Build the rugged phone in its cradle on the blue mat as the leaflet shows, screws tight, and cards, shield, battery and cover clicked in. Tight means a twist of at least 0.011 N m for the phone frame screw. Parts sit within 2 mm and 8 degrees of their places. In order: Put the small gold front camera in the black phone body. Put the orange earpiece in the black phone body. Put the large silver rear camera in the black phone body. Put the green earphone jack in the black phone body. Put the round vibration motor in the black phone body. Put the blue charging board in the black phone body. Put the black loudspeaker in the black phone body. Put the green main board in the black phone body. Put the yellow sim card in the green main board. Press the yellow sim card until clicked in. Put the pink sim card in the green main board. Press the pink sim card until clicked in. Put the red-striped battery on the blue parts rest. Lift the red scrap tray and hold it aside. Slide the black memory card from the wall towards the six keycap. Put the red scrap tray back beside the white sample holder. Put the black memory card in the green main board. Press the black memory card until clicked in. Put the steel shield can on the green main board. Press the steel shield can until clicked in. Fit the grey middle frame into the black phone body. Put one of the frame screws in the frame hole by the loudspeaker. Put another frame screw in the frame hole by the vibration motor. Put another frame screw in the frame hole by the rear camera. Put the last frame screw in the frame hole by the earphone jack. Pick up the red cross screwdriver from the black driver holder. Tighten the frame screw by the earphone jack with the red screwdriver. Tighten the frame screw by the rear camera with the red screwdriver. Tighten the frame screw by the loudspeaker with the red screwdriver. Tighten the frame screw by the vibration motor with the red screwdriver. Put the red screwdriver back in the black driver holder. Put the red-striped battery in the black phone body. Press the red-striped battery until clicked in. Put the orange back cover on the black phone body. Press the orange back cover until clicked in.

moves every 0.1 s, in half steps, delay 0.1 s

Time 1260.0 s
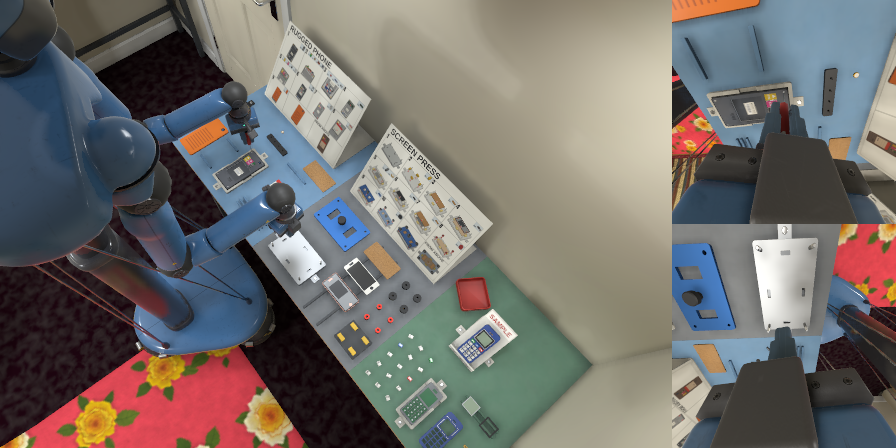C567 R466826384500600499431500427000e391788346 L427835473500600500590500543014e347788441

L496500495500388500500
L499502494502388501500
L498502496502396501500
L495504497501434498500
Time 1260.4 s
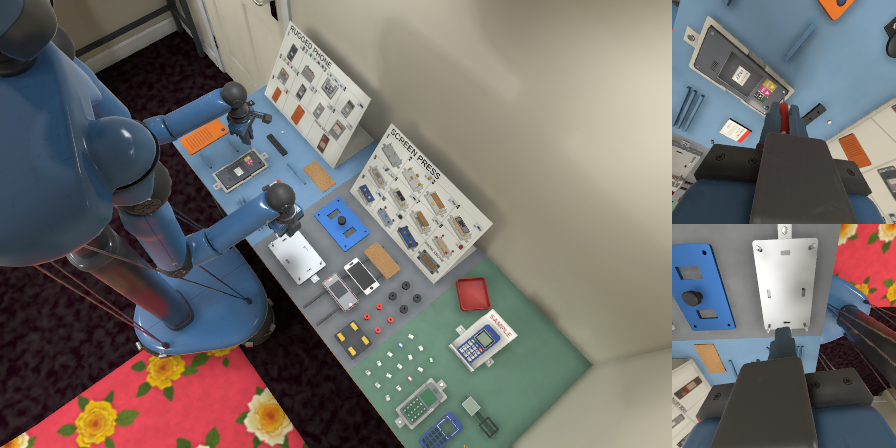C567 R466826384500600499431500427000e391788346 L427835473500600500526500597014e347788441

L495506497
L498508496
L498508496500500500500
hold
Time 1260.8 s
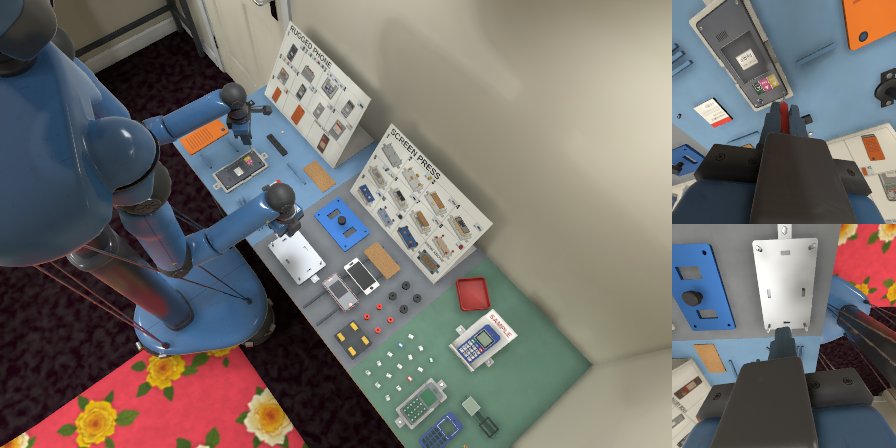C567 R465826384500600499431500427000e391788346 L426835473500600500497500600014e347788441

hold
L498508499499520502500
L498508499499554502500
L497508498500576500500
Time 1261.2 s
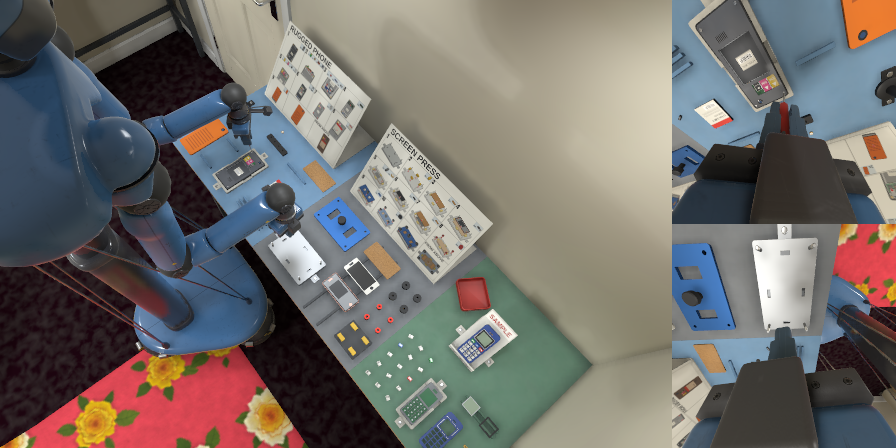C567 R465826384500600499431500427000e391788346 L426835473500600500503500600014e347788441

L497508498500584500500
L498508496500586500500
L498508496500586500500
L501508498497586501500
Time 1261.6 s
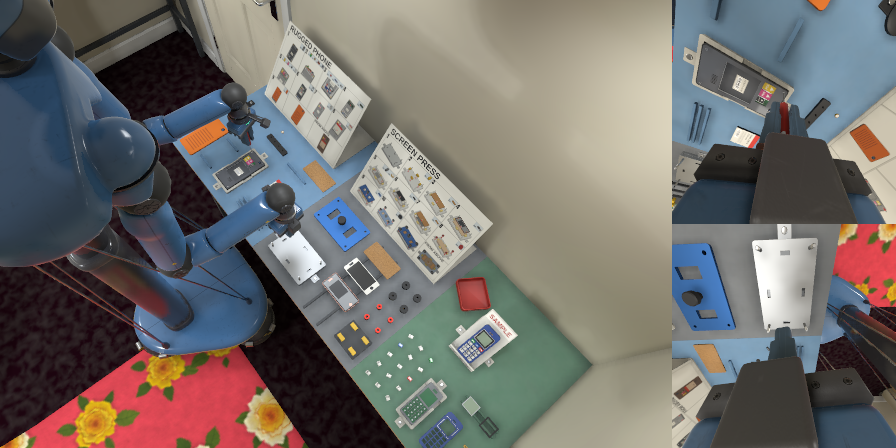C567 R465826384500600499431500427000e391788346 L426835473500600501559499581014e347788441

L501508498497586501500
L502508497500586500500
L502506497500584500500
L500508500498584499500
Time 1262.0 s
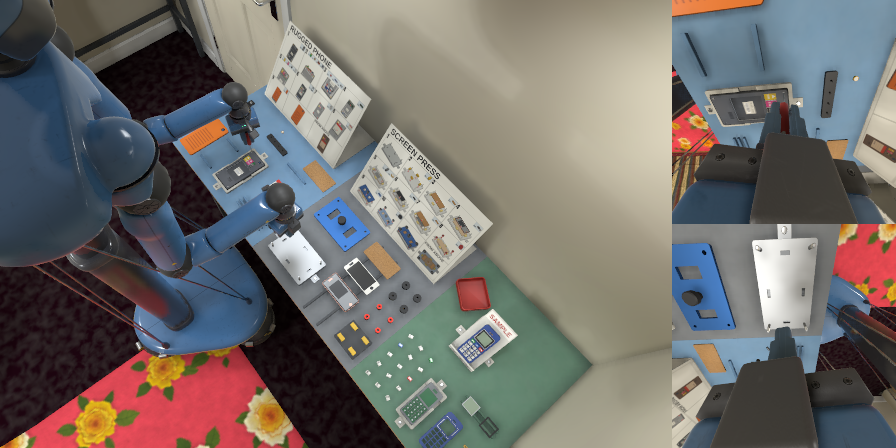C567 R465826384500600499431500427000e391788346 L427835473500600501596500530014e348788441

L498508499498586499500
L498506499500584500500
L498508499500584500500
L497508498500586500500
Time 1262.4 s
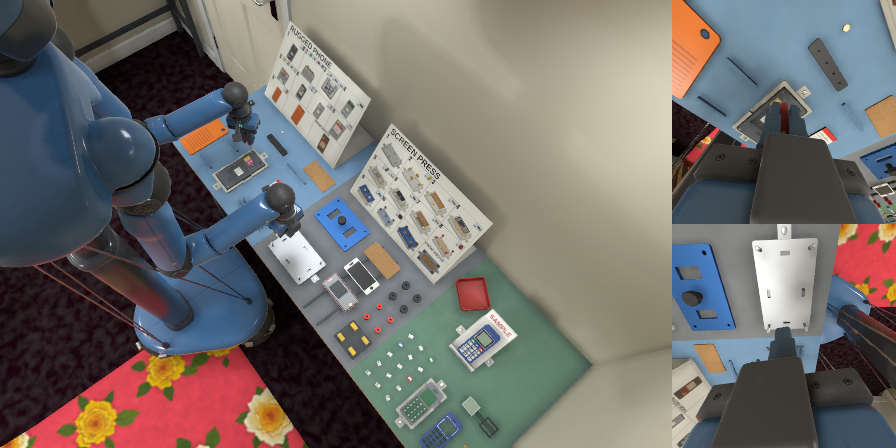C567 R465826384500600499431500427000e391788346 L427835473500600500595500467014e348788441

L496508495501586498500
L496508495500584500500
L496508495500584500500
L497508493500586500500
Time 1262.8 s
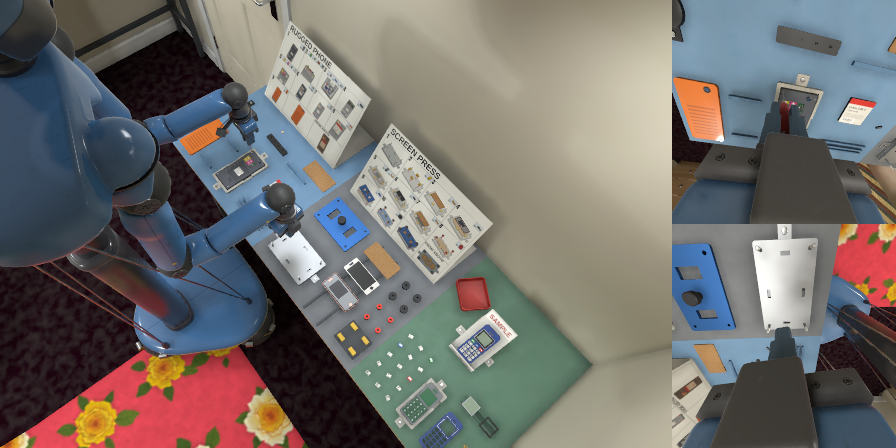C567 R465826384500600499431500427000e391788346 L427835473500600500557500418014e348788441

L499508494499586502500
L499508494499584502500
L497508493500586500500
L499508494500586500500
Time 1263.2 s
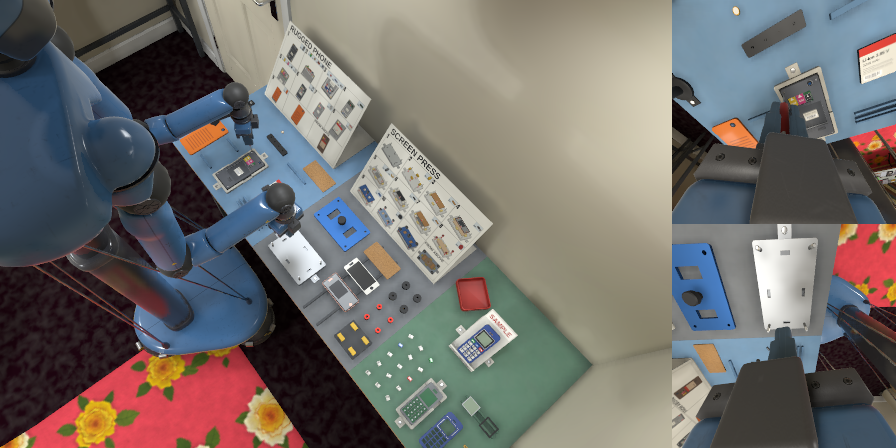C567 R465826384500600499431500427000e391788346 L428835473500600500497500400014e348788441

L498508496500584500500
L497508498498586499500
L496508499498586499500
L496508499500584500500
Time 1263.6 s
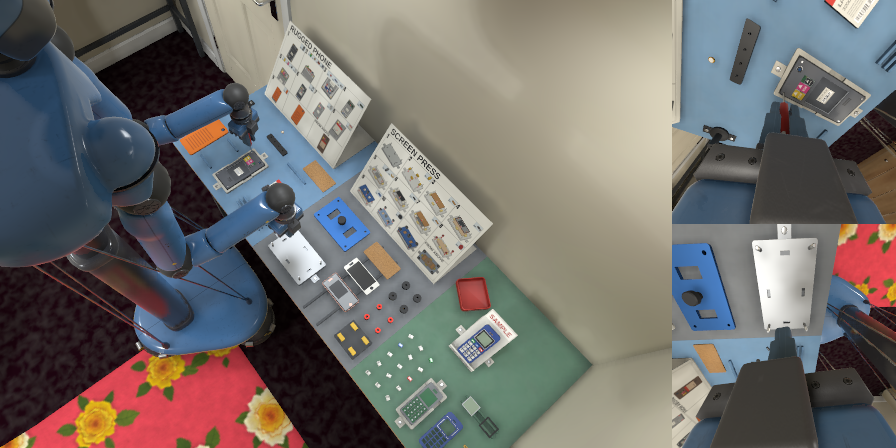C567 R465826384500600499431500427000e391788346 L427835472500600500437500422014e348788441

L495508497502584501500
L493508496503586499500
L495508497500586500500
L494508498500586500500
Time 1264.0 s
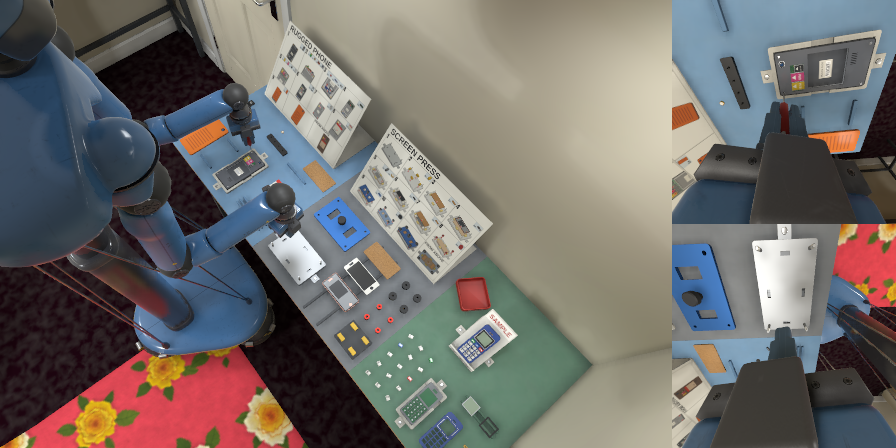C567 R466826384500600499431500427000e391788346 L427835472500600500403500475014e348788441

L494508498500584500500
L494508498500578500500
L497508498502550501500
L497508498
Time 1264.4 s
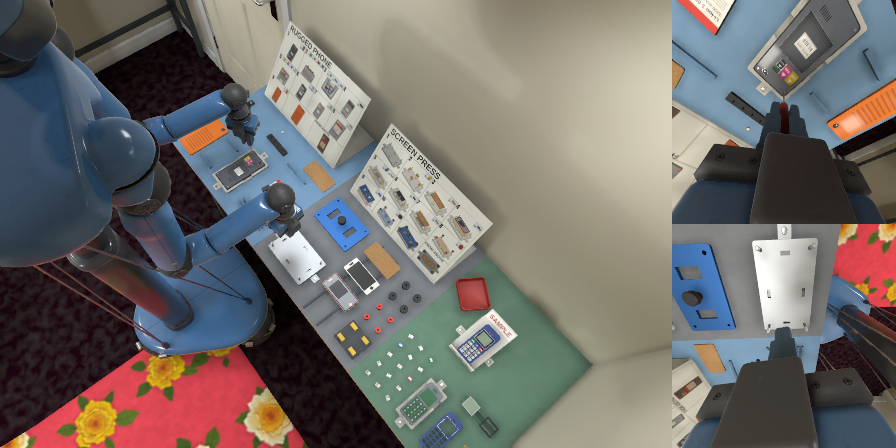C567 R465826384500600499431500427000e391788346 L427835472500600500406500535014e347788441

hold
hold
L497496498
L497492498500494500500
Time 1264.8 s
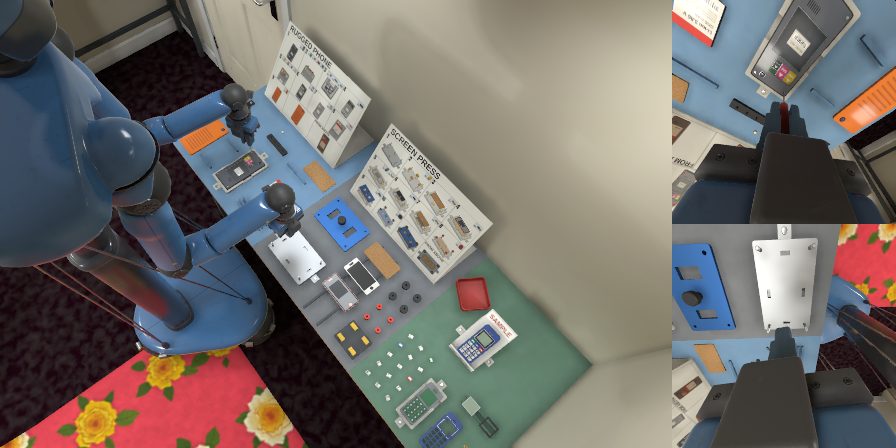C567 R465826384500600499431500427000e391788346 L427835472500600500409500542014e347788441

L499496497500454500500
L499500497500410500500
L499502497500392500500
L499502497500388500500
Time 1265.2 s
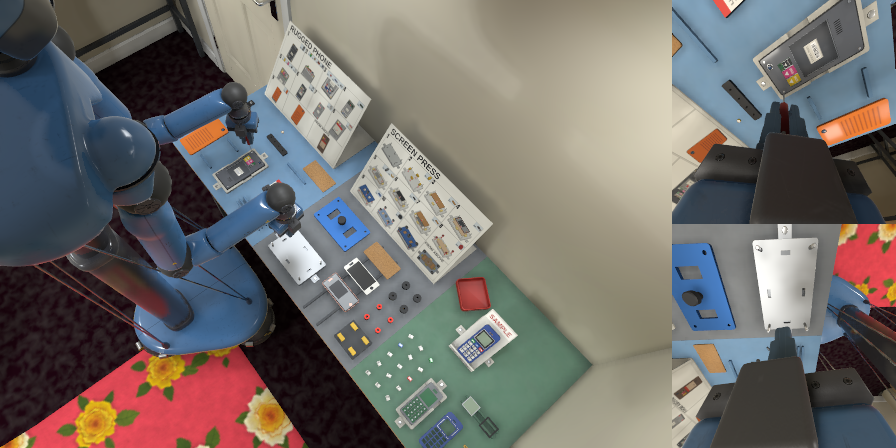C567 R466826384500600499431499427000e391788346 L427834472500600500400500498014e347788441

L499502497500386500500
L498502499500388500500
L498502499500388500500
L500502500500388500500
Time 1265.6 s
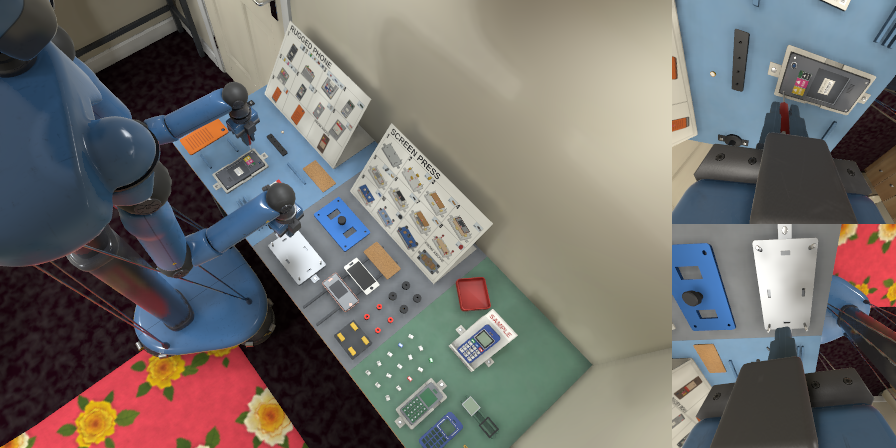C567 R466826384500600499431500427000e391788346 L427834472500600500437500422014e348788441

L498502499500388500500
L498500499500388500500
L498502499500388500500
L497502501500388500500
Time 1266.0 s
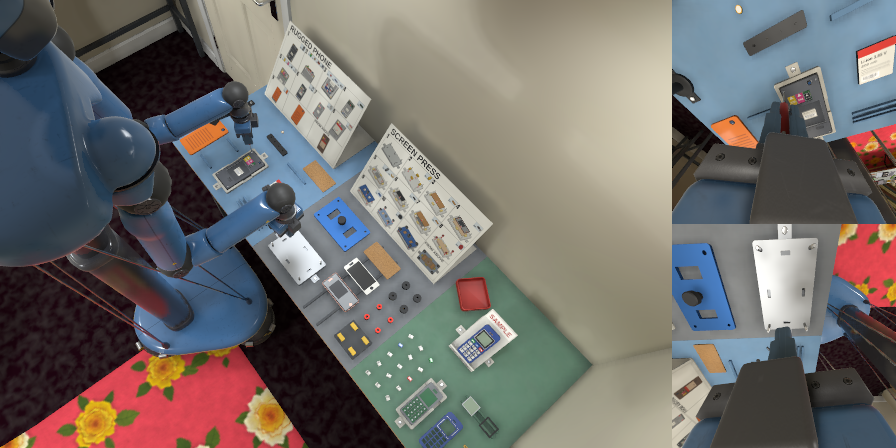C567 R466826384500600499431500427000e391788346 L428834473500600500518500402014e348788441

L496502499500388500500
L496502499500388500500
L496502499500386500500
L497502498500386500500
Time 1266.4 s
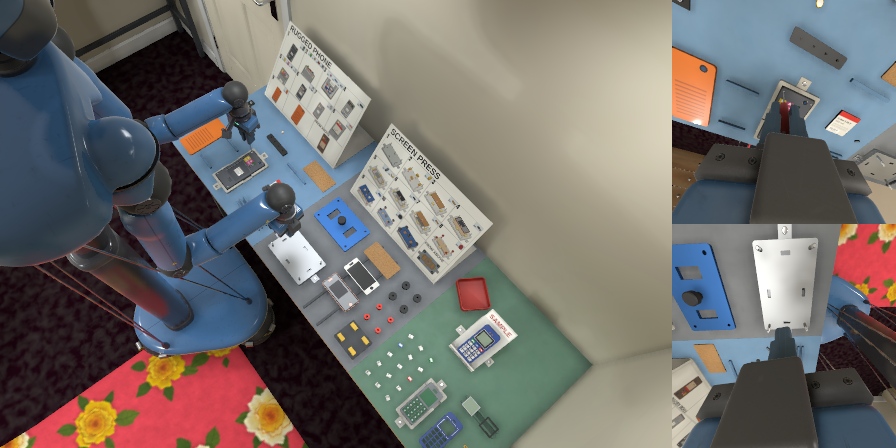C567 R466826384500600499431500427000e391788346 L427834473500600499586500449014e348788441

L495502497501388498500
L495500497501388498500
L495500497500388500500
L495502497500388500500
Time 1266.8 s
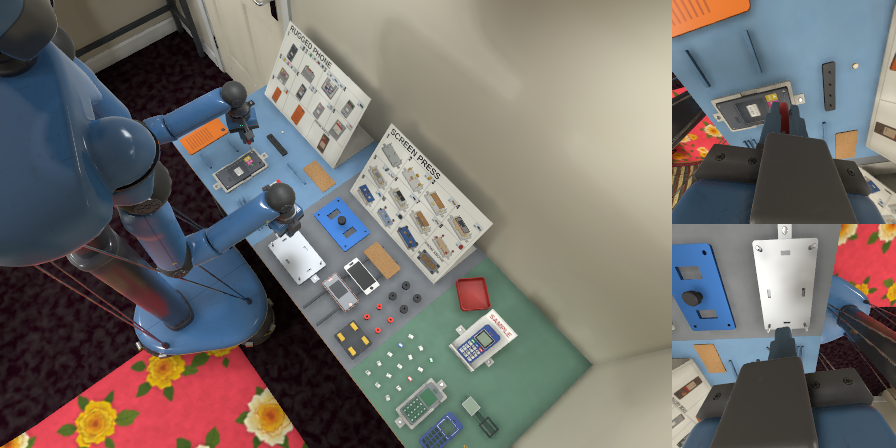C567 R466826384500600499431500427000e391788346 L427834473501600500594499533014e347788441

L497502498500388500500
L498502496500388500500
L498502496500386500500
L496502495500396500500
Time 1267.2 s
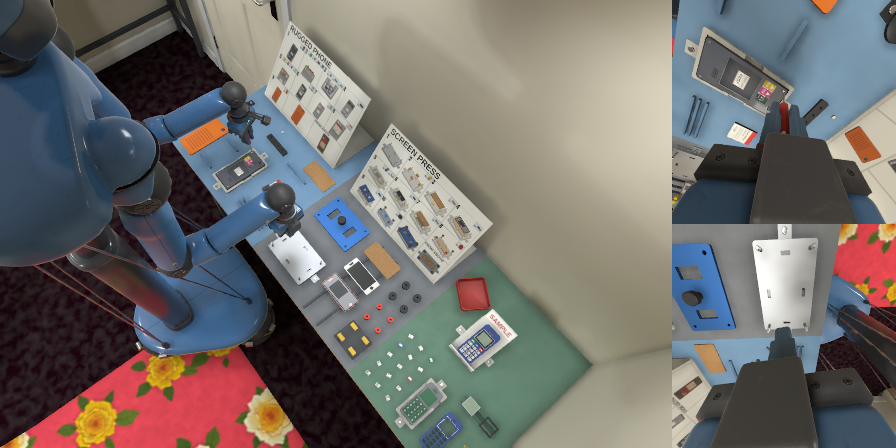C567 R466826384500600499431500427000e391788346 L427834473500600500536500593014e347788441

L496502495500436500500
L497502498500478500500
hold
hold
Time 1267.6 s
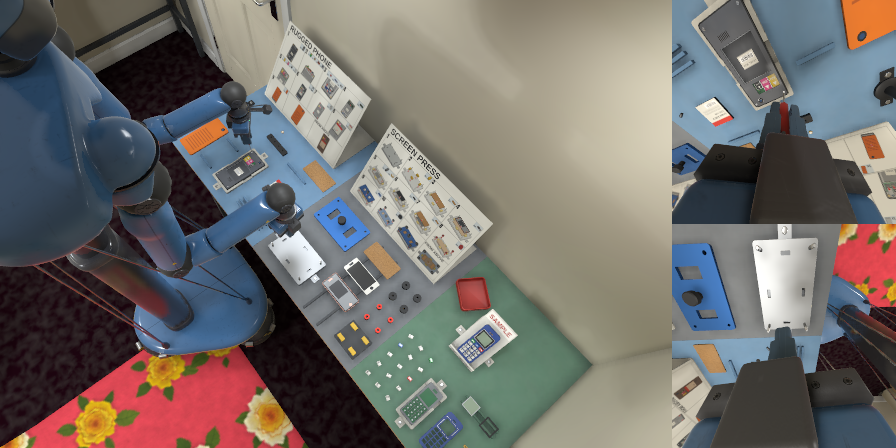C567 R466826384500600499431500427000e391788346 L426834473500600500497500600014e347788441

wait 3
L498504496
L498508496500498500500
L498510496
L498508499
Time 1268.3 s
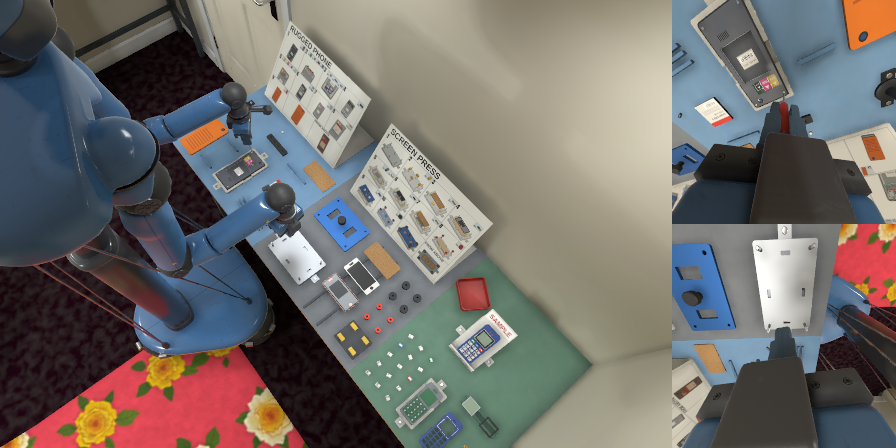C567 R466826384500600499431500427000e391788346 L426835473500600500497500600014e347788441

L498508499
hold
L497510498
hold
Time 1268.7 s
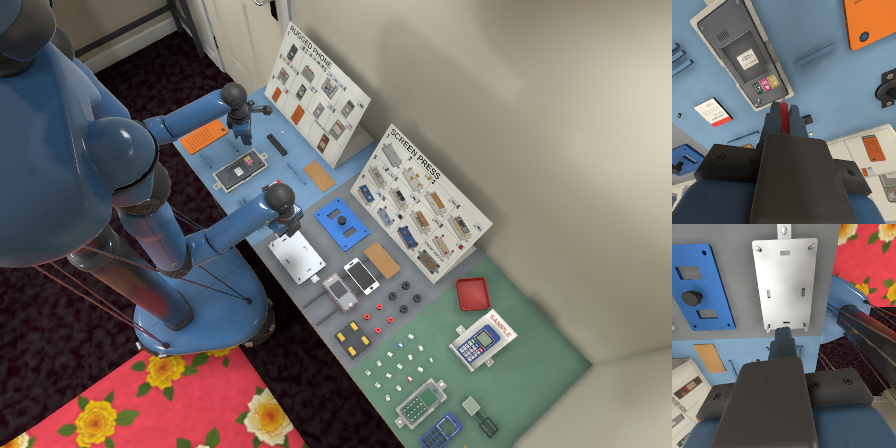C567 R465826384500600499431500427000e391788346 L426835473500600500497500600014e347788441

hold
L498508499502520501500
L499508497502554501500
L498506499500576500500
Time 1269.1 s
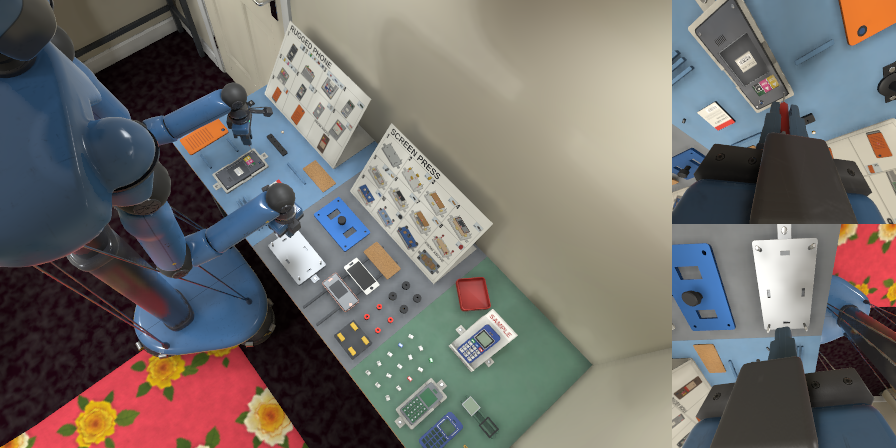C567 R465826384500600499431500427000e391788346 L426835473500600500509500600014e347788441

L499506502498582499500
L500506500500582500500
L497506501501582498500
L497506501501584498500
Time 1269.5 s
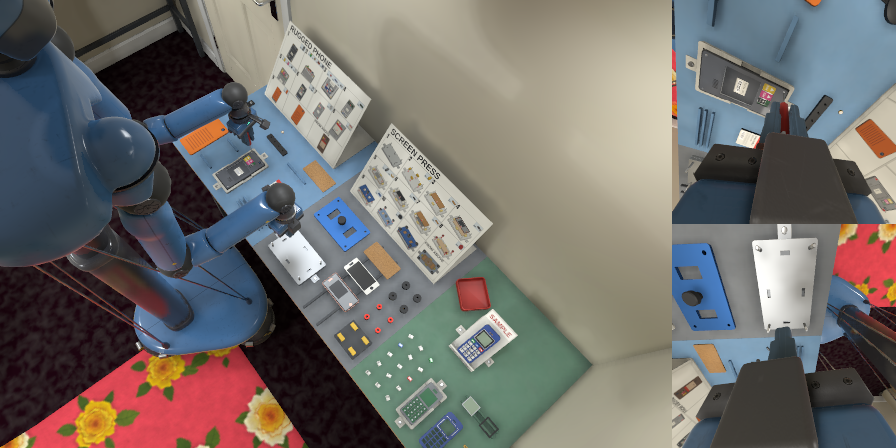C567 R465826384500600499431500427000e391788346 L427835473500600500565500576014e348788441

L499506502500584500500
L500508500502584501500
L497508501501584498500
L496508499501584498500
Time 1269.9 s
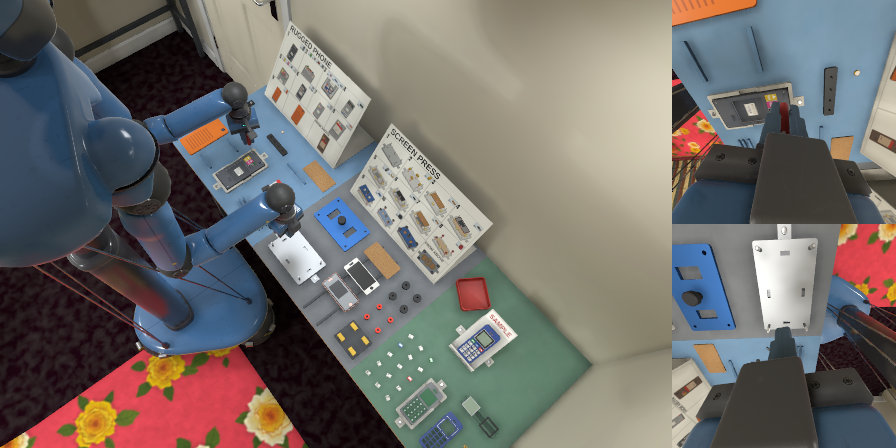C567 R465826384500600499431500427000e391788346 L427835473500600500597500523014e348788441

L497506498500582500500
L498508496502582501500
L498508496502584501500
L498506496500584500500
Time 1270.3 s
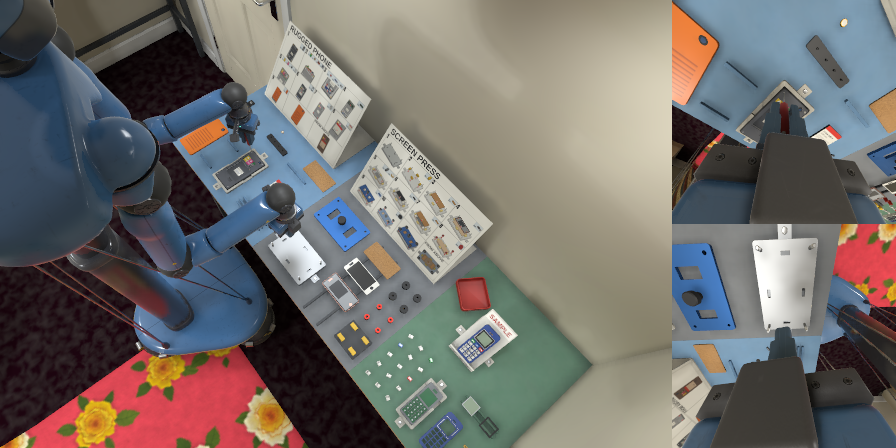C567 R466826384500600499431500427000e391788346 L427836473501600500592499461014e347788441

L499506494500584500500
L501506496499584502500
L499506497499582502500
L498506496500582500500
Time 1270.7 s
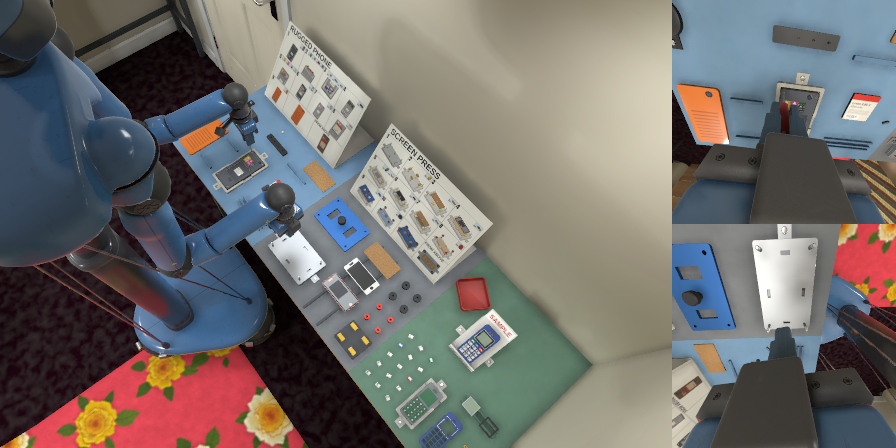C567 R465826384500600499431500427000e391788346 L427836473500600500551500414014e348788441

L498508496500584500500
L498508496500582500500
L498508496500558500500
L498508496500524500500
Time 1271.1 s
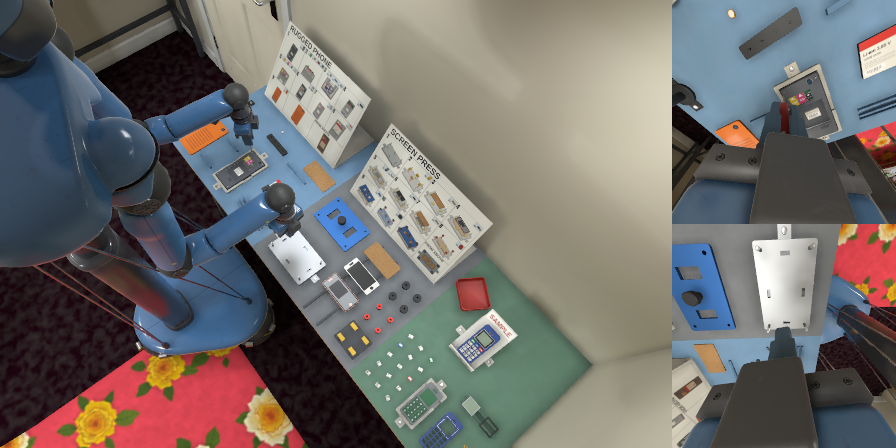C567 R465826384500600499431500427000e391788346 L427836473500600500493500400014e348788441

hold
hold
L497508498498512499500
L497506498498544499500
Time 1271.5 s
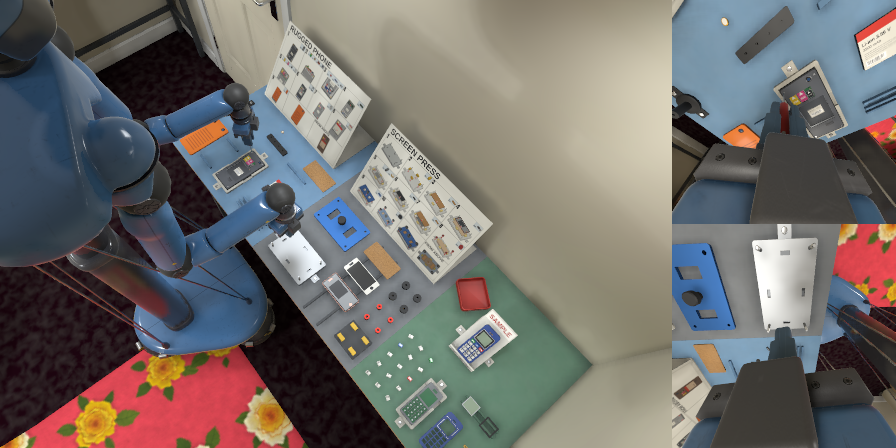C567 R465826384500600499431500427000e391788346 L427836473499600500486500401014e348788441

L498506496500570500500
L496506495500582500500
L494508494501584498500
L496508495500578500500
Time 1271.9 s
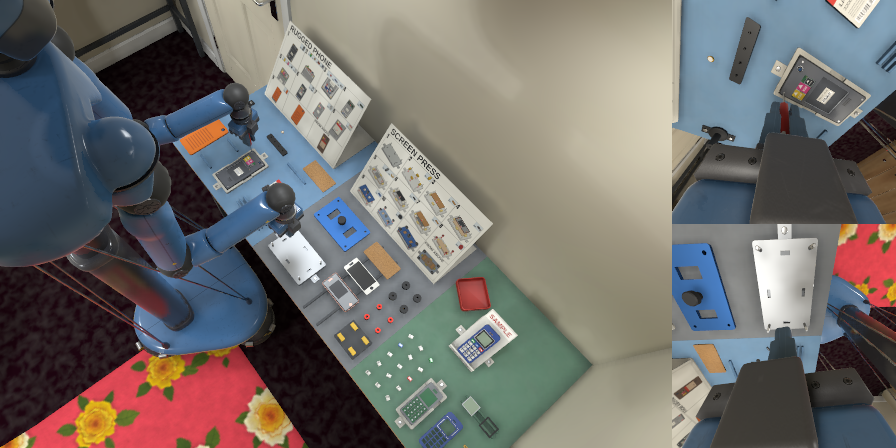C567 R465826384500600499431500427000e391788346 L427836472500600500438500421014e348788441

L495508497500548500500
L497508498500516500500
hold
hold
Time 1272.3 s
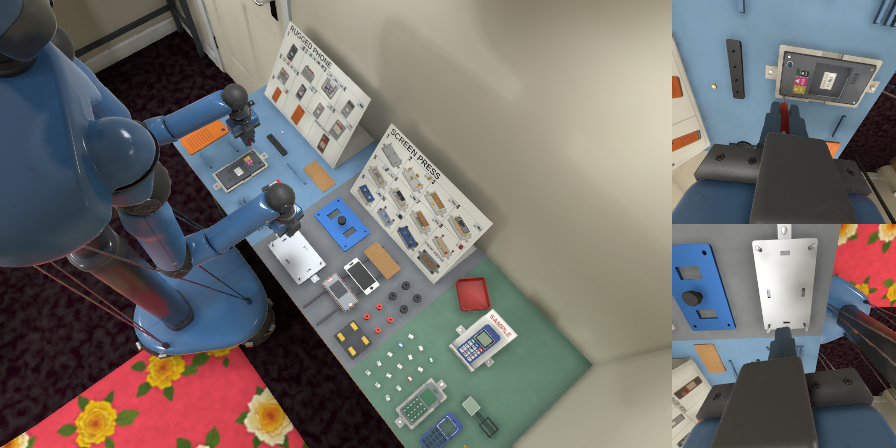C567 R465826384500600499431500427000e391788346 L427836472500600500418500442014e348788441

L497508498500520500500
L495508497500554500500
L495508497500576500500
L497506498499582502500
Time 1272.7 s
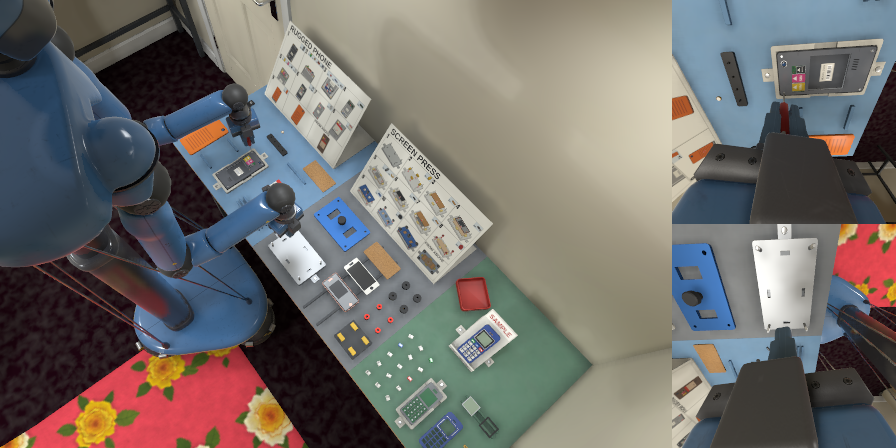C567 R465826384500600499431500427000e391788346 L427836472500600500406500466014e347788441

L497506498499584502500
L495508497500572500500
L497508498500538500500
hold
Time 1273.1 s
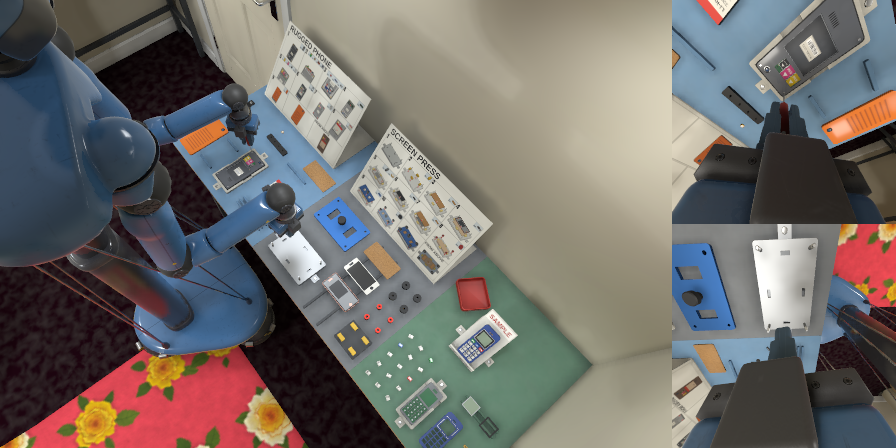C567 R465826384500600499431500427000e391788346 L427836472500600500402500521014e347788441

L497508498500502500500
hold
hold
L497506498500512500500
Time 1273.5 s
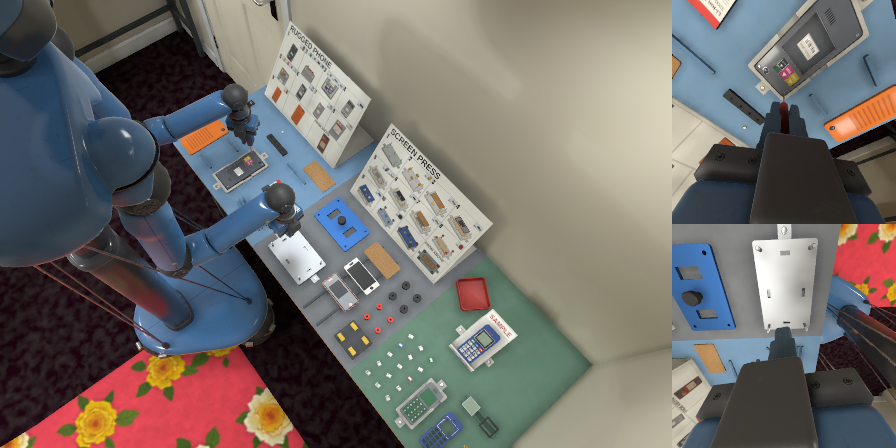C567 R465826384500600499431500427000e391788346 L427836472500600500403500523014e347788441

L497506498500542500500
L495508497500568500500
L496508499500578500500
L496506499500566500500
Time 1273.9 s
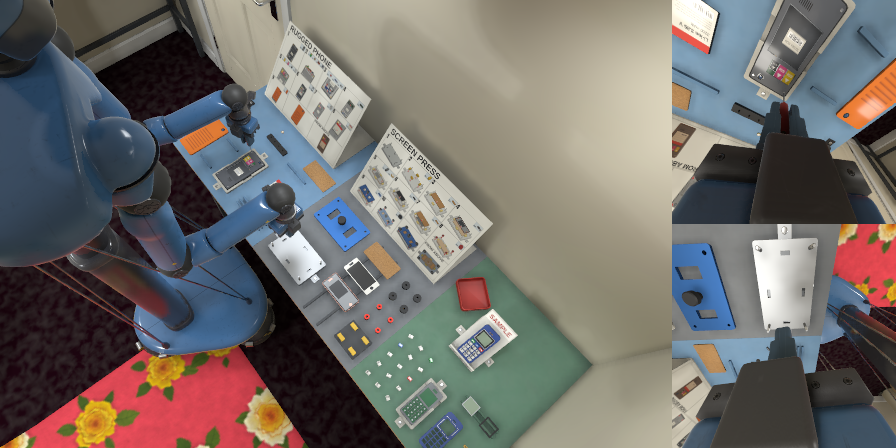C567 R465826384500600499431500427000e391788346 L427836472500600501417500556014e347788441

L497506498500536500500
hold
hold
L497498498
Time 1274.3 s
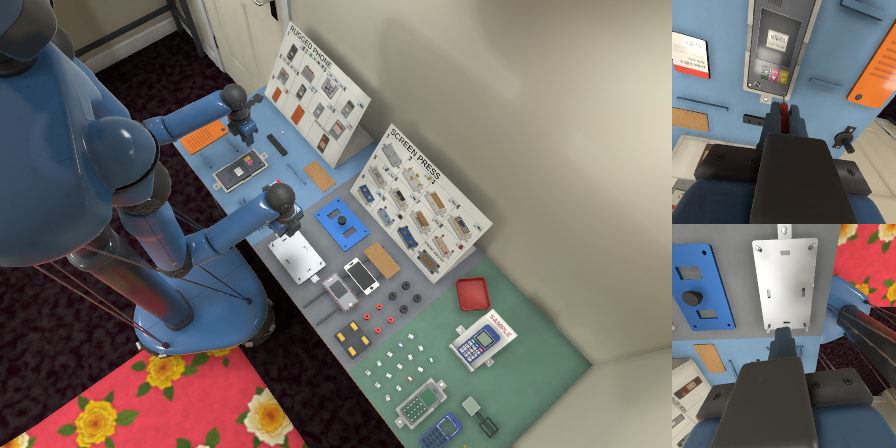C567 R465826384500600499431500427000e391788346 L426836472500600500433500574014e347788441

L498496496500492500500
L499498497500452500500
L499500497500410500500
L499502497500390500500
